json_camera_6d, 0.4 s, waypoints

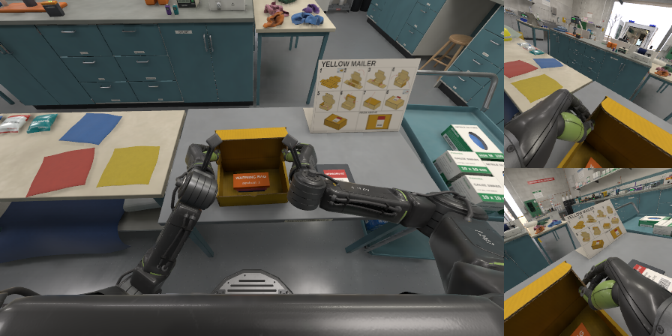R 107 -46 589, -43 -15 89, 82 -47 31, 0, tips 23 45 122, 23 61 125, 4 55 123, -12 51 120, -27 56 110. L -110 -48 585, 41 -16 90, 83 47 -29, 0, tips 18 -45 122, 16 -60 125, 4 -58 124, -12 -55 120, -27 -56 109. Base. Head 0 54. Camera 1430, 0 -59 -81
{"right": {"position": [0.107, -0.046, 0.589], "rotation": [-0.374, -0.867, -0.329, 0.822, -0.474, 0.315], "gripper": 0.000, "thumb": [0.023, 0.045, 0.122], "index": [0.023, 0.061, 0.125], "middle": [0.004, 0.055, 0.123], "ring": [-0.012, 0.051, 0.120], "little": [-0.027, 0.056, 0.110]}, "left": {"position": [-0.110, -0.048, 0.585], "rotation": [0.379, -0.865, -0.329, 0.830, 0.475, -0.293], "gripper": 0.000, "thumb": [0.018, -0.045, 0.122], "index": [0.016, -0.060, 0.125], "middle": [0.004, -0.058, 0.124], "ring": [-0.012, -0.055, 0.120], "little": [-0.027, -0.056, 0.109]}, "base": [0.000, 0.000, 0.000], "head": [-0.001, 0.944]}

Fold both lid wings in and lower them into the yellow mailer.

{"right": {"position": [0.097, -0.046, 0.588], "rotation": [-0.383, -0.858, -0.343, 0.800, -0.494, 0.342], "gripper": 0.000, "thumb": [0.015, 0.068, 0.109], "index": [0.020, 0.039, 0.117], "middle": [0.004, 0.054, 0.123], "ring": [-0.012, 0.051, 0.120], "little": [-0.027, 0.056, 0.110]}, "left": {"position": [-0.103, -0.047, 0.587], "rotation": [0.383, -0.862, -0.333, 0.813, 0.486, -0.322], "gripper": 0.000, "thumb": [0.016, -0.070, 0.109], "index": [0.020, -0.037, 0.115], "middle": [0.005, -0.050, 0.121], "ring": [-0.012, -0.052, 0.119], "little": [-0.027, -0.057, 0.109]}, "base": [0.000, 0.000, 0.001], "head": [-0.002, 0.944]}
